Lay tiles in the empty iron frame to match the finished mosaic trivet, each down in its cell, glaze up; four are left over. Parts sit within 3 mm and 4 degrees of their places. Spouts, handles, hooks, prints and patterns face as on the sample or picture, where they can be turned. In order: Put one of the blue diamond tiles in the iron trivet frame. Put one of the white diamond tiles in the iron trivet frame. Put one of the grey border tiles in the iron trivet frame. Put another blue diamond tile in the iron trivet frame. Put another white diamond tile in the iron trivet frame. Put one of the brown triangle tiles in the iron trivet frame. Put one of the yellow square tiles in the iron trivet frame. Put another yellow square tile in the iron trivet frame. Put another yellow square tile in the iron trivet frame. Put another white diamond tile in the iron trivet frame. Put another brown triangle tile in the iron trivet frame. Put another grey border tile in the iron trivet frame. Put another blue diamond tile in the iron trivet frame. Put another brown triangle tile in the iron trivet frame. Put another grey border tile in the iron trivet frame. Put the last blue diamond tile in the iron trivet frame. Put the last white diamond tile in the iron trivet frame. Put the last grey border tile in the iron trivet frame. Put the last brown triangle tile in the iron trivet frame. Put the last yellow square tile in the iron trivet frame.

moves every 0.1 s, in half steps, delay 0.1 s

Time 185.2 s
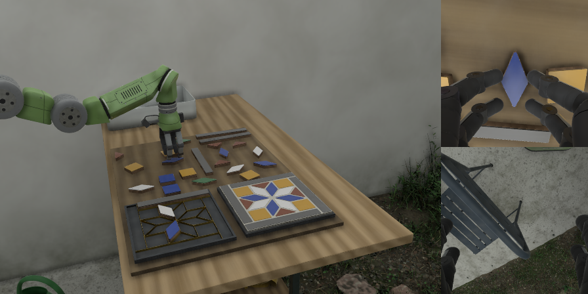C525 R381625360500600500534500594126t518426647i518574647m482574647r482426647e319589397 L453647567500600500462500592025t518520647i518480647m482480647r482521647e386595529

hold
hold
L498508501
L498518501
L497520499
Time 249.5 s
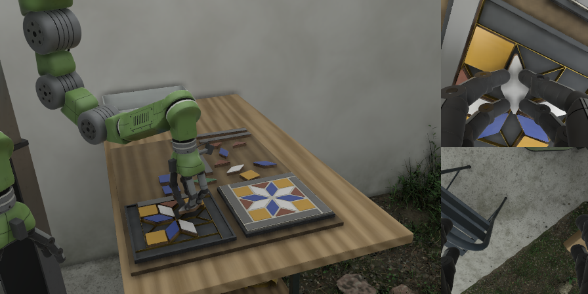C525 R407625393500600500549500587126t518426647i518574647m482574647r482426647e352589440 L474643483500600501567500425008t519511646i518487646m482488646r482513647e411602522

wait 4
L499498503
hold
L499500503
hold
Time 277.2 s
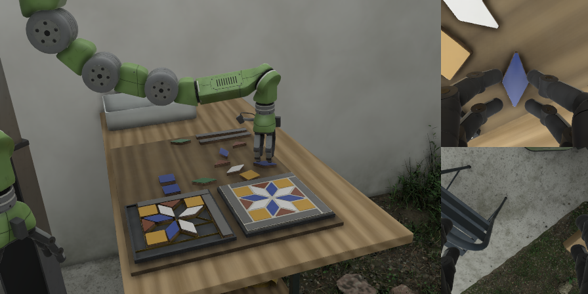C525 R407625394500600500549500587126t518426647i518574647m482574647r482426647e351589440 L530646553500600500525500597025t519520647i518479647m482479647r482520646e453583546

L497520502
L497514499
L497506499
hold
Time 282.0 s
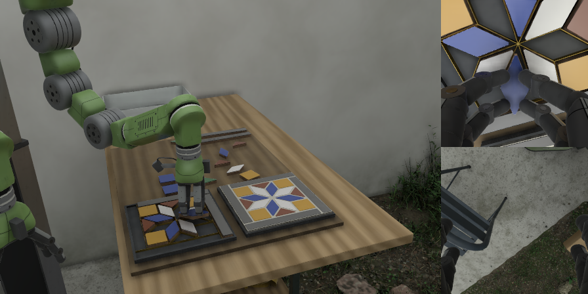C525 R407625393500600500549500587126t518426647i518574647m482574647r482426647e352589440 L477644474500600500506500600008t519511646i518487646m482488646r482513646e417603516

L500518504e498506504
L498516504
L497508502
hold
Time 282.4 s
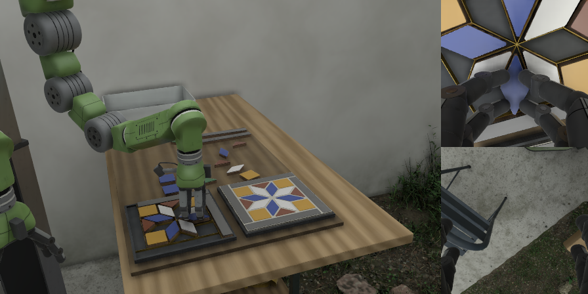C525 R407625393500600500549500587126t518426647i518574647m482574647r482426647e352589440 L478647474500600500506500600008t519511646i518487646m482488646r482513646e417605517

hold
hold
hold
L499500503
hold
L499498503
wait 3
Lt500493497i500512495m500511495r500488495
Lt500501499i500503498m500502498r500497498
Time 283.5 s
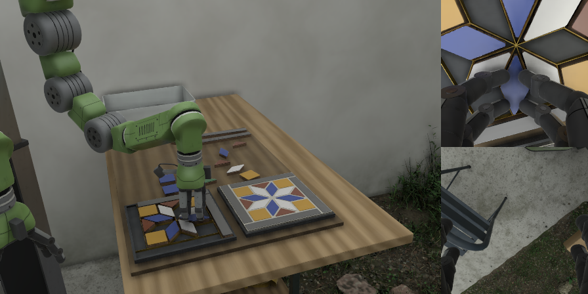C525 R407625393500600500549500587126t518426647i518574647m482574647r482426647e352589440 L478648475500600500506500600008t519511646i518487646m482488646r482513646e417606517

Lt499506501i500496500m500495500r500504500
Lt499507501i500495500m500494501r500505500
Li500494501r500505501
Li500497501r500502501
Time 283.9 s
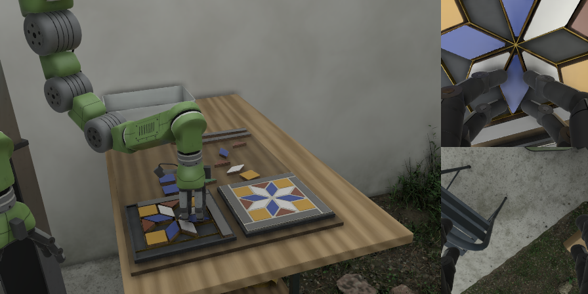C525 R407625393500600500549500587126t518426647i518574647m482574647r482426647e352589440 L478648475500600500506500600017t518517646i518484646m482484646r482517646e417606517

Lm500499500
hold
L498494501
L499486506t500499500
L503478520500498500500
L507476538500494500500
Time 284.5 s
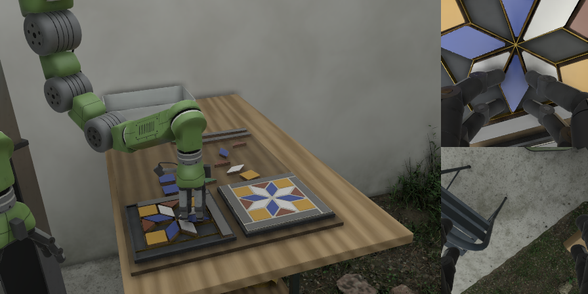C525 R407625393500600500549500587126t518426647i518574647m482574647r482426647e352589440 L478647475500600500506500600020t518518647i518482647m482482646r482518647e417605517

L513480567500490500500
L517486593500488500500
L520492605500486500500
L518498606502486499500
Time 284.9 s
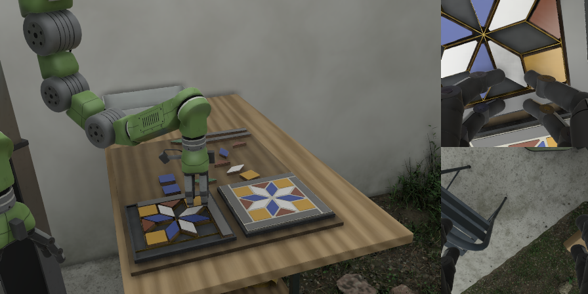C525 R407625393500600500549500587126t518426647i518574647m482574647r482426647e352589440 L480643488500600500499500600020t518517646i518482647m482482646r482518647e416604523

L520500605502486499500
L519500603500486500500
L519498603501486502500
L519500603503488501500
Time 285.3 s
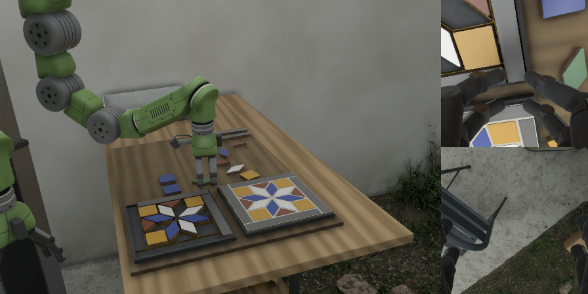C525 R407625393500600500549500587126t518426647i518574647m482574647r482426647e352589440 L485642510500600499489501599020t518517646i518482647m482482646r482518647e415605531

L520498605502488499500
L520500605502486499500
L519502603502486499500
L518506602502486499500
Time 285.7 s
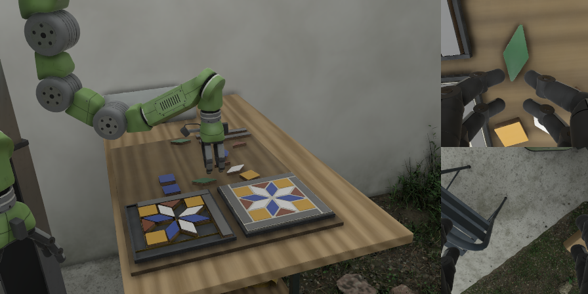C525 R407625394500600500549500587126t518426647i518574647m482574647r482426647e352589440 L490643536500600499478501598020t518517646i518482647m482482646r482518647e417604539

L518510594502486499500
L516516584502486499500
L510514562502490499500
L505508539502492499500
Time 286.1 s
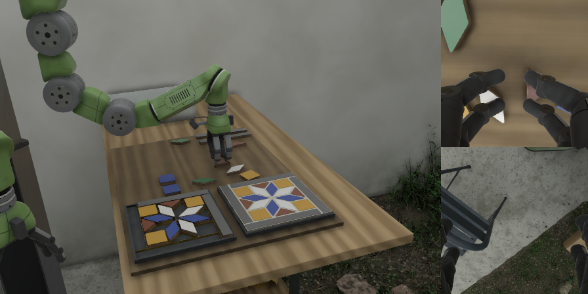C525 R407625394500600500549500587126t518426647i518574647m482574647r482426647e352589440 L494645553500600499469501595020t518517646i518482647m482482646r482518647e420604544

L502502518
Le498474501
Le497474499
Le497474499
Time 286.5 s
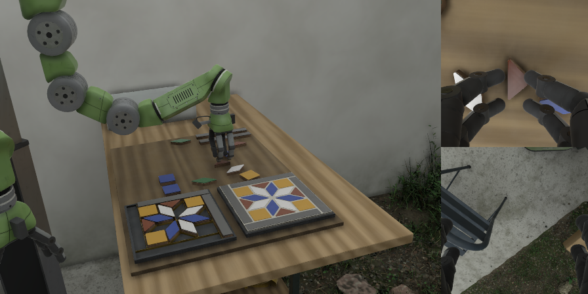C525 R407625394500600500549500587126t518426647i518574647m482574647r482426647e352589440 L495646558500600500466500594020t518517646i518482647m482482646r482518647e421604546

L497498499500500500500
hold
L497500499
L497510499
L497518499500498500500
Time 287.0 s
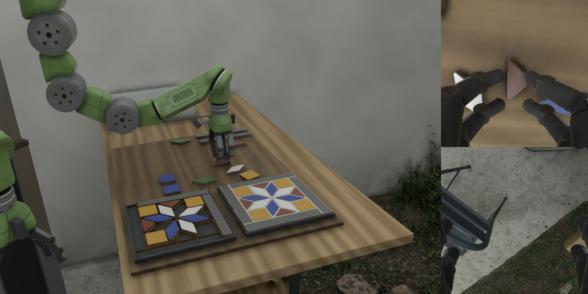C525 R407625394500600500549500587126t518426647i518574647m482574647r482426647e352589440 L495646558500600500466500594020t518517646i518482647m482482646r482518647e421604546

L497520499
L497516499
L497508499
hold
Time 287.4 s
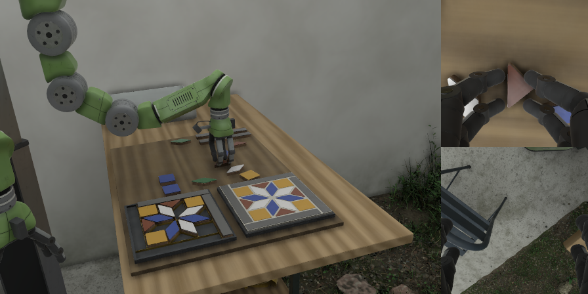C525 R407625394500600500549500587126t518426647i518574647m482574647r482426647e352589440 L495651558500600500465500594020t518517646i518482647m482482646r482518647e421606546

Le500480500
Le500480500
hold
hold
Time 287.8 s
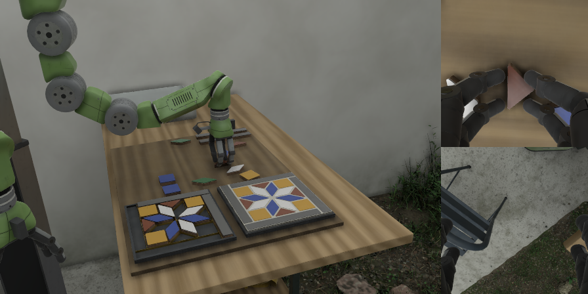C525 R407625394500600500549500587126t518426647i518574647m482574647r482426647e352589440 L495651558500600500465500594020t518517646i518482647m482482646r482518647e420605546

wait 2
Lt500495500i500506500m500505500r500494500
hold
Lt500495500i500506499m500505500r500494499
Lt501500500i500502499m500505500r500494499
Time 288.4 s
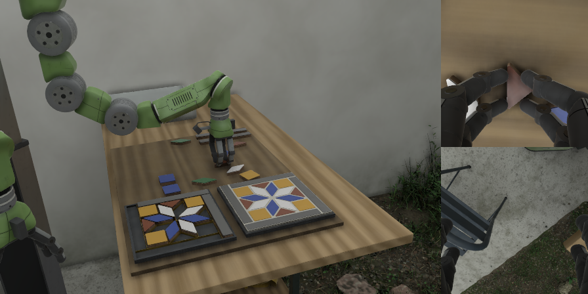C525 R407625394500600500549500587126t518426647i518574647m482574647r482426647e352589440 L495651558500600500465500594012t518514647i518486647m482486647r482513647e420605546

Lm500501500r500495500
Lt500498499i500502499m500502499r500499500
Lt500494498i500507497m500507497r500495497
Lt500493497i500510496m500510496r500492496
Lt500495498i500509497r500493497
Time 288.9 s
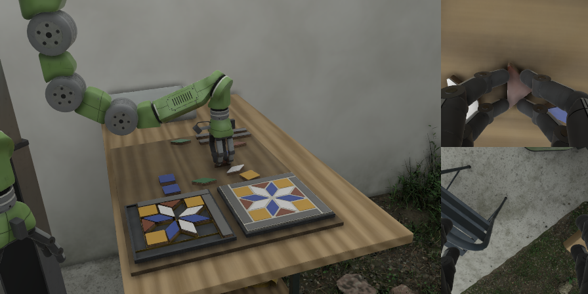C525 R407625394500600500549500587126t518426647i518574647m482574647r482426647e352589440 L495651558500600500465500594008t519512646i518487646m482487646r482510646e420605546

Re502502499 Lt500497499r500493497e499492498
Lt500496498i500508497m500508497r500491496
Lt500495498i500509497m500509497r500490496
Lt499494498i500510496m500510496r500488495
